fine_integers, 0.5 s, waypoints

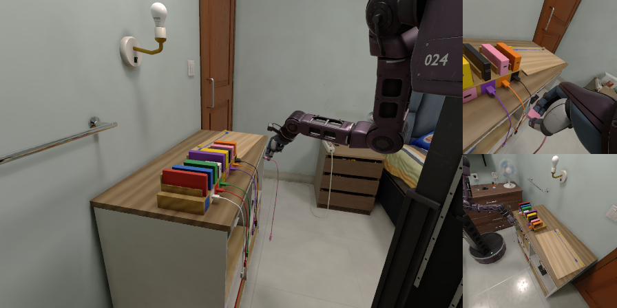R 123 -555 877, 29 -9 -95, -28 -96 0, 11, tips 14 26 104, 18 49 106, 5 50 106, -9 36 47, -18 35 43. Base. Camera 545 255 1214, -29 -89 -34, -95 30 3
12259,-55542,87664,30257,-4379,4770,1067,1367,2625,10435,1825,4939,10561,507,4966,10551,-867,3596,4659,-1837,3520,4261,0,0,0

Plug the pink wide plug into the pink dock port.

12257,-55589,87645,30263,-4380,4769,0,1444,4728,9634,1688,3501,9955,487,4436,10324,-895,3533,4715,-1802,3519,4264,3,22,1
